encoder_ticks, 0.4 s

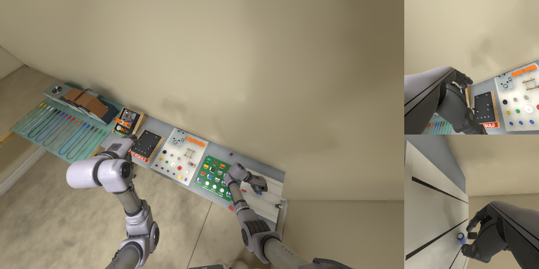R joints 2 -5 53 -55 -103 83, 230 -365 41, -73 -23 -64, 14 -97 19, 14, tips 15 26 125, 22 67 126, 5 44 74, -11 40 66, -27 38 59. L joints 8 -1 139 2 -106 -9, 427 265 373, 6 6 -100, -99 15 -5, 96, tips 15 12 123, 26 -105 124, 5 -106 125, -16 -106 122, -40 -102 103. Torso joints 738. Base. Head -6 64. Camera 221 -6 930, 43 -4 -90, -10 -100 0
2070,1995,2656,1423,878,2991,14,15,26,125,22,67,126,5,44,74,-11,40,66,-27,38,59,2138,2037,3627,2068,838,1943,96,15,12,123,26,-105,124,5,-106,125,-16,-106,122,-40,-102,103,738,0,0,2048,1983,2779

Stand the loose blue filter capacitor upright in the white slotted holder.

2083,1995,2611,1427,902,3020,15,15,26,125,22,68,126,5,43,74,-12,41,65,-27,38,59,2137,2038,3627,2068,838,1943,96,15,12,123,26,-105,124,5,-106,125,-16,-106,122,-40,-102,103,738,0,0,2048,1983,2779
